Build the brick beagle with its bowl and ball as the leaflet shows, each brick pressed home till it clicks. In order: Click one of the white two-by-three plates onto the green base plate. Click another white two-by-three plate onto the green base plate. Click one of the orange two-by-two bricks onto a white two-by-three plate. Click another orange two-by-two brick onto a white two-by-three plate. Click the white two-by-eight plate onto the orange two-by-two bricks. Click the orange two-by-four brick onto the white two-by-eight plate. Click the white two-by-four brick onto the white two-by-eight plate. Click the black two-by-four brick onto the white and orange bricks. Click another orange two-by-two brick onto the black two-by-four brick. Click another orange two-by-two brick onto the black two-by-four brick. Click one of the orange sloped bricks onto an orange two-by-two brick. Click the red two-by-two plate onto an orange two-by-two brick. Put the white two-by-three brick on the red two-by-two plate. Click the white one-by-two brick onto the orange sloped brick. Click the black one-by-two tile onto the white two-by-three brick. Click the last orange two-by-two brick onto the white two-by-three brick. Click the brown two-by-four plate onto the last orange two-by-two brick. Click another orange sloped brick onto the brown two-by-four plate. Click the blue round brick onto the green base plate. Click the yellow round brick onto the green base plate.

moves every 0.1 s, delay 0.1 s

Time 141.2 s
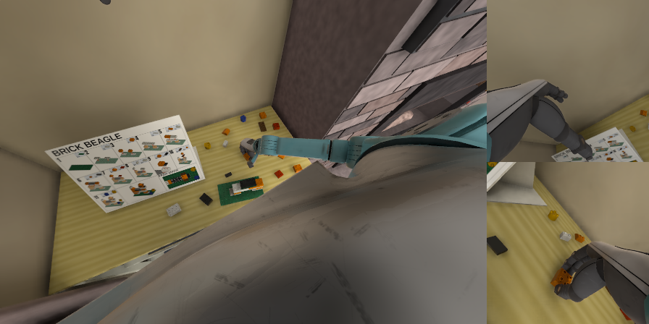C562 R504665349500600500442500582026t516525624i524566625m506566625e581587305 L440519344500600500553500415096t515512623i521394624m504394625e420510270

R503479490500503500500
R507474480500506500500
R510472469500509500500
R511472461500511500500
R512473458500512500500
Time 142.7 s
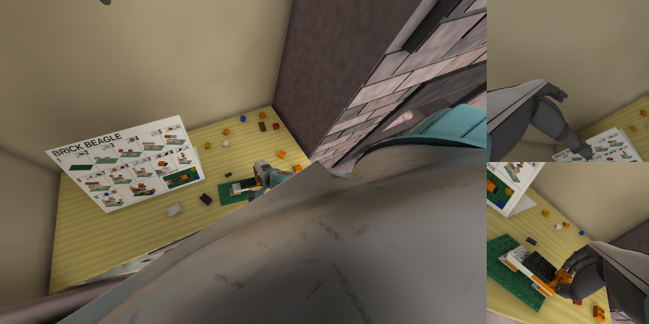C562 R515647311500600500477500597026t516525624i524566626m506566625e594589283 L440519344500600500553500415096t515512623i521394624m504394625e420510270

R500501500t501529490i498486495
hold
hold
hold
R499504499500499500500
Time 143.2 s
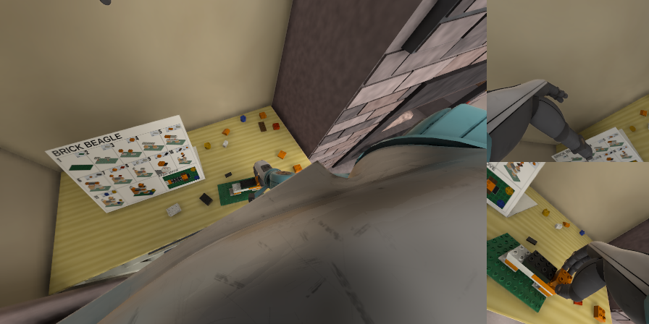C562 R515647311500600500477500597026t515525624i523566625m506566625e594589283 L440519344500600500553500415096t515512623i521394624m504394625e420510270

R499507499500497500500
R499507500
R499504501
R499503501
R500503501
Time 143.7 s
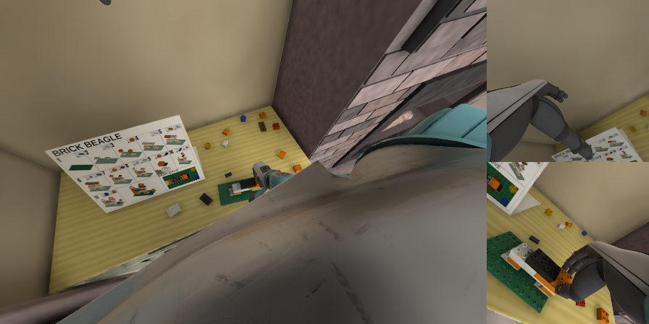C562 R515650311500600500474500597026t515525624i523566625m506566625e594589283 L440519344500600500553500415096t515512623i521394624m504394625e420510270

R500502501500499500500
R500502500
R501502499500500500500e500499502
R501502499500502500500e500500501
R501506499500501500500
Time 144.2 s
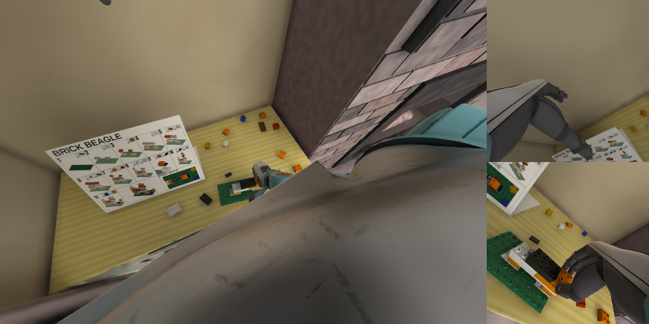C562 R515650311499600500474500597026t515525624i523566625m506566625e594589284 L440519344500600500553500415096t515512623i521394624m504394625e420510270

R500509500t503529490m499484493
R501511500
R501510499
R501510499t503530490m500486495
hold
R501506499
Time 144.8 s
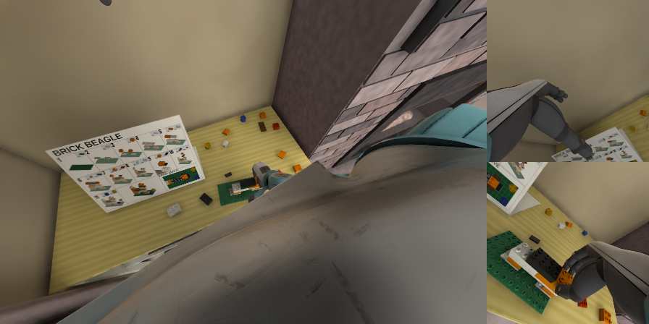C562 R514651312499600500475499597025t514525624i523565625m505565625e594589284 L440519344500600500553500415096t515512623i521394624m504394625e420510271

R501503499
R501502499
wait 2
Rt502523493i499490497m500489496
R501501499t501508499i500496500m500496499
Rt500499500i500501500m500501500
R500499499t500499500i500501500m500501500
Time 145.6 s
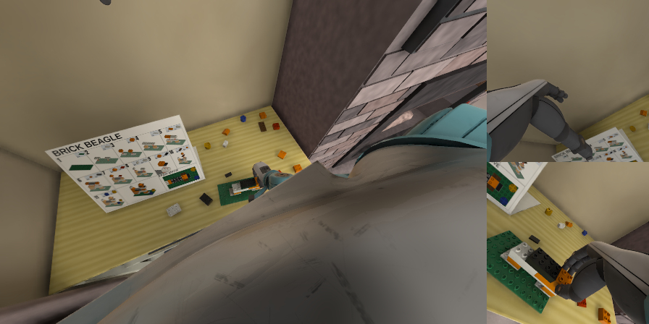C562 R515651311499600500475500597027t515524625i523566625m506566625e594589284 L440519344500600500553500415096t515512623i521394624m504394625e420510270

R500494499t500498500i500502500m500502500
R500488501t500498500i500502500m500502500
R501482506500499500500t500495500i500506500m500506500
R502478513t500491500i500511500m500511500
R503482529t500490500i500512500m500513500
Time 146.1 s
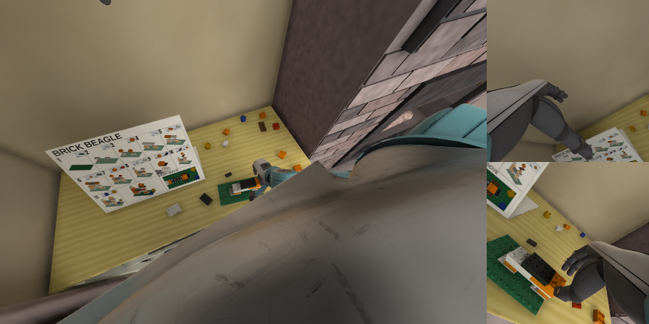C562 R515645313499600500474500597037t515520625i523571625m506571626e595588285 L440519344500600500553500415096t515512623i521394624m504394625e420510271

R504489546e503486529
R505494556500499500500
R506497561
R507498562500499500500
R507498562500499500500
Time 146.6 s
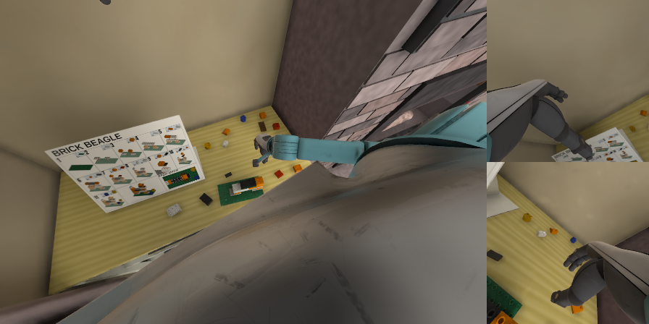C562 R517640339500600500473500596056t515511625i523581625m506582626e596581298 L440519344500600500553500415096t515512623i521394624m504394625e420510270

R506498562501498500500
R506498562
R507498562500499500500
R506499562
R506499562501499500500e478494523
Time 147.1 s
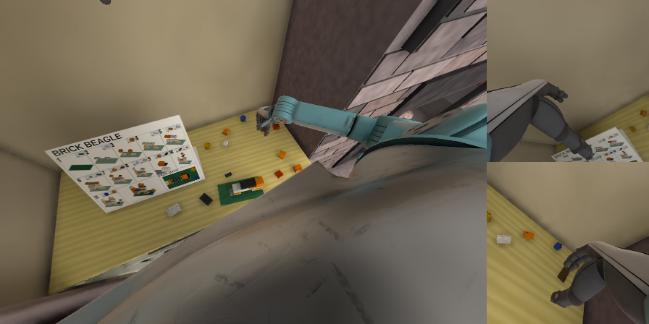C562 R521639373500600499470501595056t515511625i523581625m506582626e590576310 L440519344500600500553500415096t515512623i521394624m504394625e420510270

R506499561501499500500
R506498560501499500500
R506499557
R505500548500499500500
R503500538
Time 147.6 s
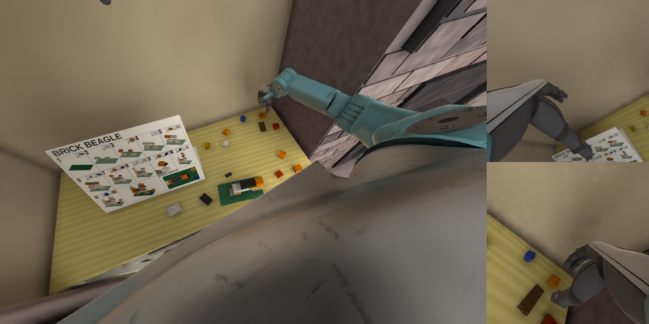C562 R524638405500600499469500595056t515511625i523581625m506582626e574573323 L440519344500600500553500415096t515512623i521394624m504394625e420510270

R502500526501499500500
R502501515
R501501506
R500500502
hold
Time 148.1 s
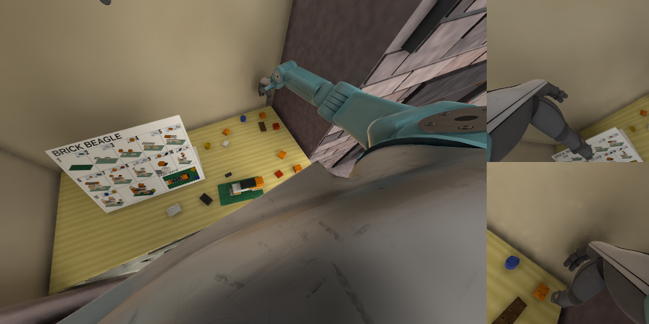C562 R525638416499600500468500595056t515511625i523581625m506582626e562570329 L440519344500600500553500415096t515512623i521394624m504394625e420510270

hold
R500502499 L500501500
R500507499e499508499 L500506501e502512504
R500515500e498521498 L499515501e504526508
R500523500e497530498 L500523502e505536510
R500526501e496531498 L499526501e504538510
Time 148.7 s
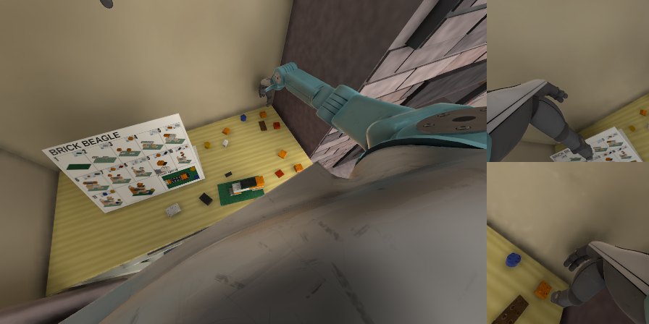C562 R526639415499600500468500595056t515511625i523581625m506582626e562571328 L440520343500600500553500415096t515512623i521394624m504394625e421512271

R500524500e497528498 L500523500e504535509
R500519500e499526499 L500519499e502527507
R500513500e502526499 L501514499e498516504
Re503521498 L501506499e498506502
hold
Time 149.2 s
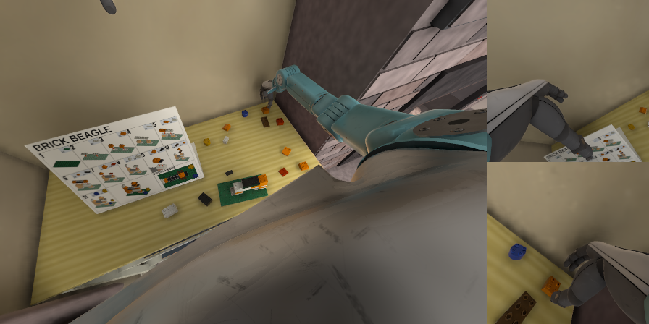C562 R527639412499600500468500595056t515511625i523581625m506582626e563575324 L442520340500600500553500415096t515512623i521394624m504394625e424518272

L501498499
hold
R499501500
hold
R500502500
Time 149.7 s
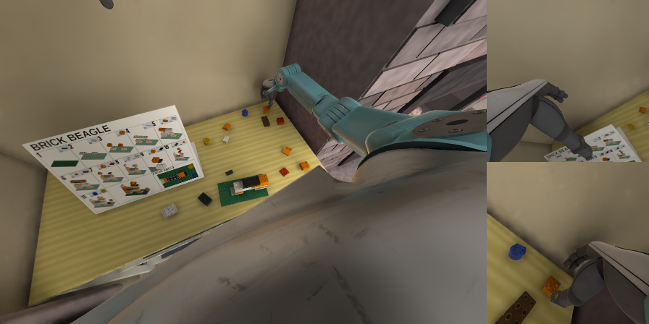C562 R527638412499600500468500595056t515511625i523581625m506582626e563577323 L442519340500600500553500415096t515512623i521394624m504394625e424517272

R500504500
R500506500
R500506501
R499505501
R499504500
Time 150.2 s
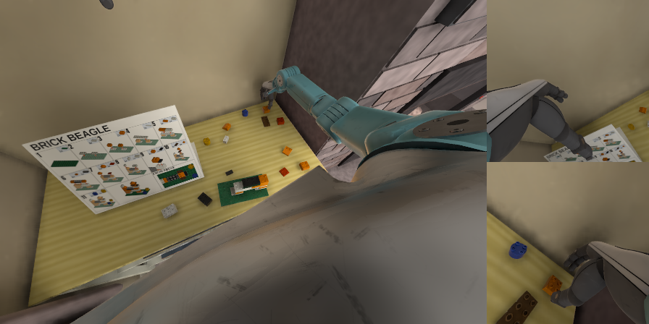C562 R527640412499600500468500595056t515511625i523581625m506582626e562577324 L442519340500600500553500415096t515512623i521394624m504394625e424517272

hold
hold
hold
R502507500t500506500i500495500m500495500
R503513500
R503515499i500495500m500495500
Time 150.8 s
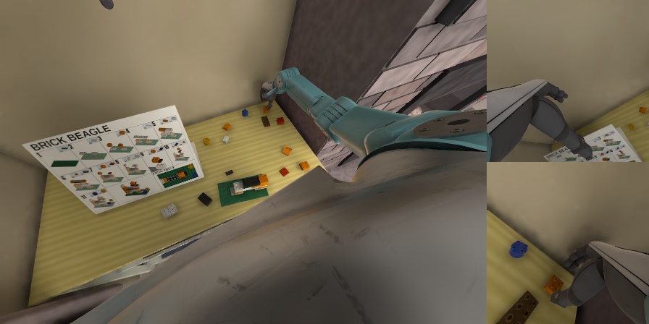C562 R527642412499600500468500595055t515512625i523581625m506582626e561577324 L442519340500600500553500415096t515512623i521394624m504394625e424517273

R502515500500499500500t500505500i500495500m500494500
R501513500i500495500m500494500
R500509500t500504500i500495500m500494500
R500506500t500505500i500495500m500494500
R500504500t500505500i500495500m500494500
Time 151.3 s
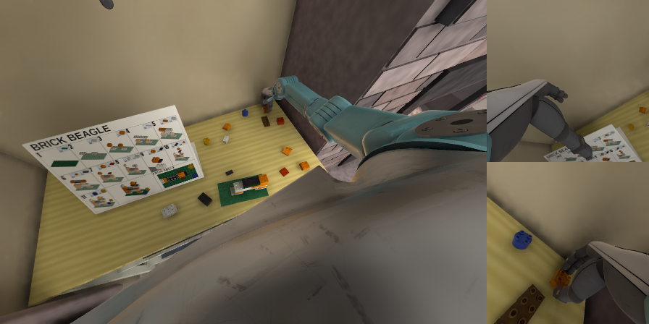C562 R528649412499600500467500594038t515519625i523572625m506572626e557577324 L442519340500600500553500415096t515512623i521394624m504394625e424517272

Rt500505500i500495500m500494500
Rt500505500i500495500m500494500
Rt500501500i500495500m500500499
Rt501511498i500496499m500495498
Rt502523493i499492497m500490495
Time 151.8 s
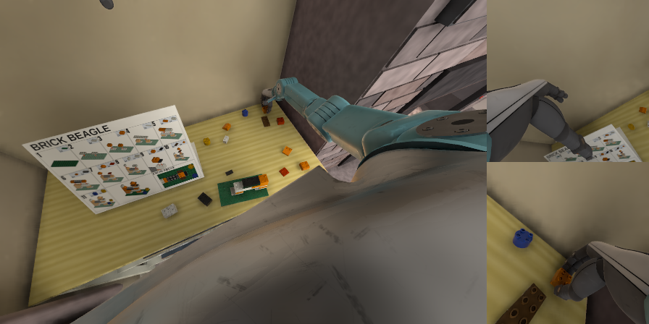C562 R528650412499600500467500594029t515523625i524566626m506566626e556577325 L442519340500600500553500415096t515512623i521394624m504394625e424517273

Rt503531489i498488495m500486494
R500499500i498487496
R500494500i498485496m499485494
R500488499500499500500
R498484492500494500500
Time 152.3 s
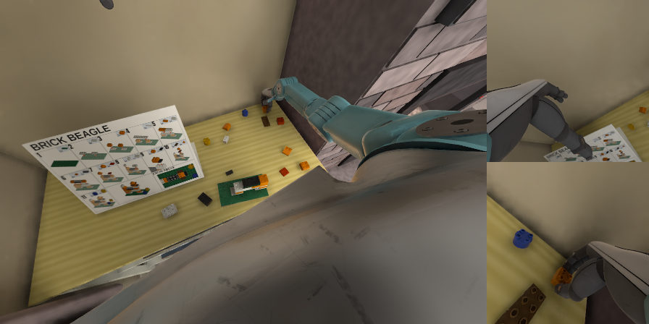C562 R528649412499600500467500594026t516526624i523567625m507566625e557577324 L442519340500600500553500415096t515512623i521394624m504394625e424517272

R495483482500486500500
R491486473500479500500
R489489467500474500500
R488492464500471500500
R488493463499471500500
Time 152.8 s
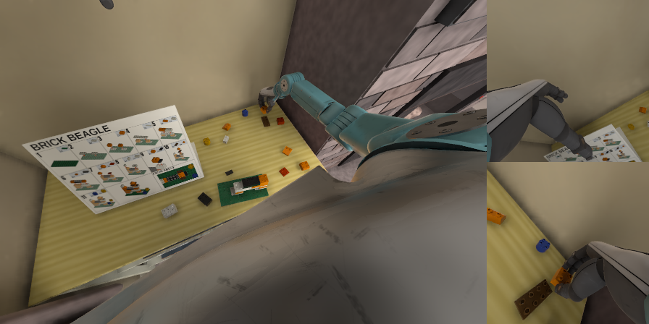C562 R525641401500600500442500581026t516526624i523566626m506566625e571580319 L442519340500600500553500415096t515512623i521394624m504394625e424517272

R488494463499471501500
R488494463499470501500
R488493464500470500500
R488493464500471500500
R488493464499471501500
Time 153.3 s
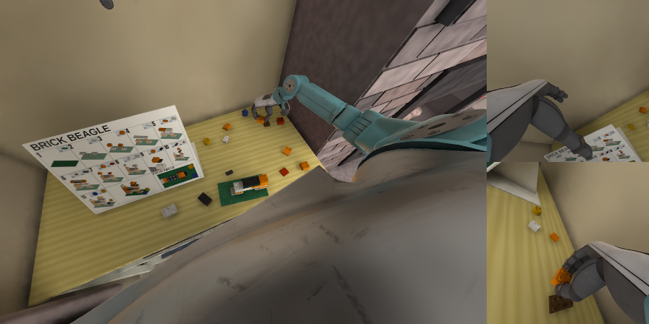C562 R518637379500600501406500534026t516526624i523566626m506566625e581579315 L442519340500600500553500415096t515512623i521394624m504394625e424517272

R488494464499471501500
R488494464499471500500
R488493464500471500500
R488493464500471500500
R488493464499471500500
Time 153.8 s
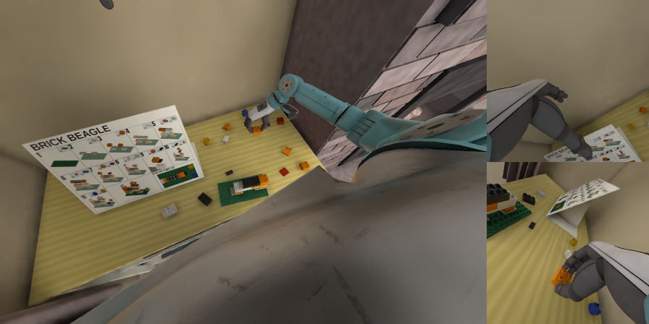C562 R512634362500600501401500487026t516526624i523566626m506566625e582578315 L442519340500600500553500415096t515512623i521394624m504394625e424517272

R488493464499471500500
R488493464500471500500
R488494464499472500500
R488493465499472500500
R488493464500472500500
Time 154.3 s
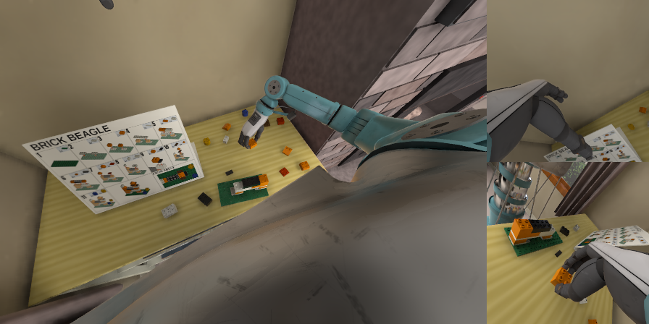C562 R506630342500600500422500437026t516526624i523566626m506566625e578579317 L442519340500600500553500415096t515512623i521394624m504394625e424517273

R488493464500471500500
R488494464499471500500
R489493465499472500500
R489493464500472500500
R488494464500472500500t501528490
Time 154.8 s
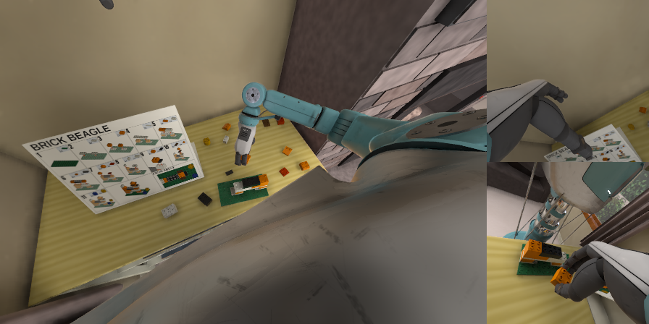C562 R500627323499600500465500406026t516526624i523566626m506566625e569581319 L442519340500600500553500415096t515512623i521394624m504394625e424517272

R488496465500472500500e475499508
R488498466500473500500e475493512
R491504471499477500500e477493509
R493510477499482500500e480500502
R496515487500490500500
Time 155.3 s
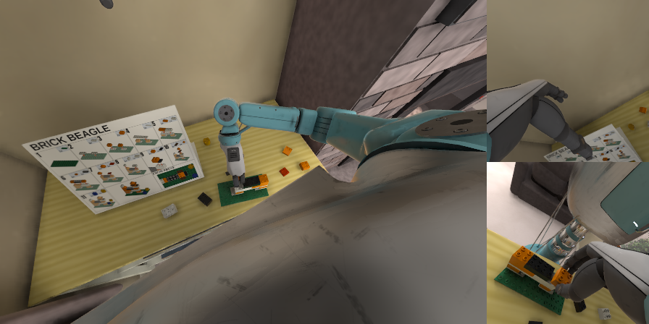C562 R493626303499600500518500402026t515526624i523566625m506566625e554580322 L442519340500600500553500415096t515512623i521394624m504394625e424517272

R498516495
R499511499
R500505500499500500500
hold
R500501500500500500500
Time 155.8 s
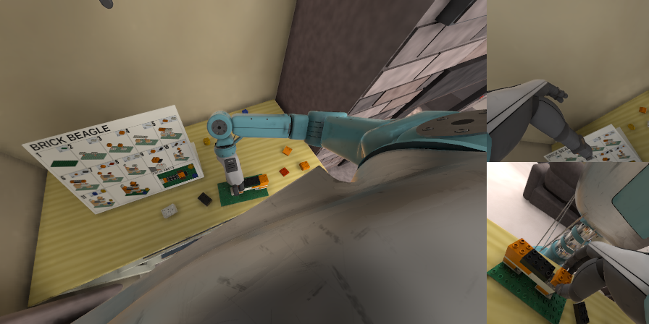C562 R493631301499600500524500403026t515526624i523566625m506566625e553582321 L442519340500600500553500415096t515512623i521394624m504394625e424517272

hold
hold
hold
R503502501
R505504502
R504505503
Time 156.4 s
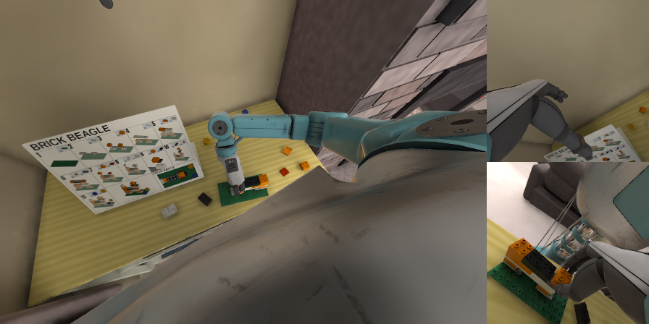C562 R493632301499600500524500403026t515526624i523566625m506566625e553582321 L442519340500600500553500415096t515512623i521394624m504394625e424517272

R502505502500501500500
R501504500
R501503499
R500503498
R500503498
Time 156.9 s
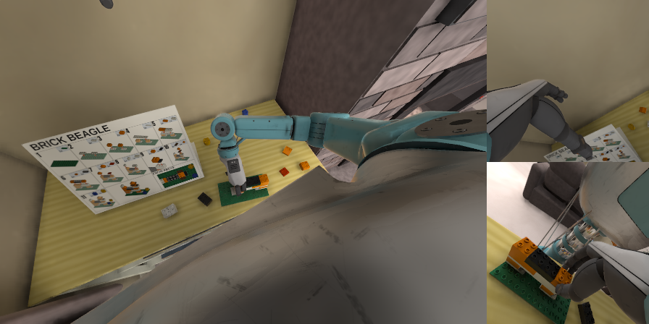C562 R494635301499600500523500403026t514526624i523566625m506566625e555582320 L442519340500600500553500415096t515512623i521394624m504394625e424517272

R500502499500499500500
R501502501t503529490i499485495m499486495
R500502501500500500500
R499502501500502500500
R500505501
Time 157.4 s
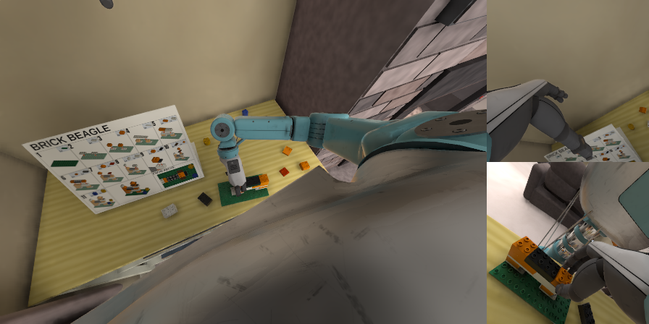C562 R494635301499600499523500403026t514525624i524566625m506566625e554582320 L442519340500600500553500415096t515512623i521394624m504394625e424517273

R500509500500500500500
R500511500
R500511501
R501510501i498487496m500485494
R501509501
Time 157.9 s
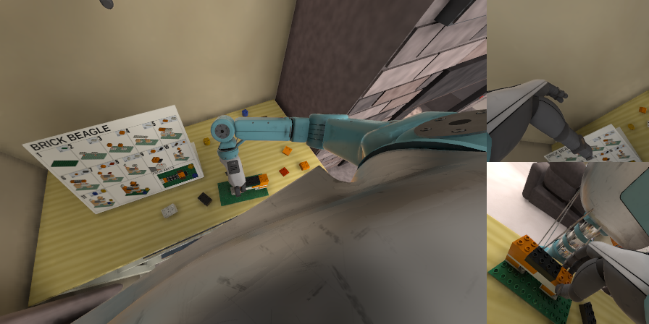C562 R494636301499600499523499403025t515525624i524565625m506566625e554583320 L442519340500600500553500415096t515512623i521394624m504394625e424517273

R501505501
R501502500
R501502500
hold
hold
R501501501t501515496i499493498m500492497
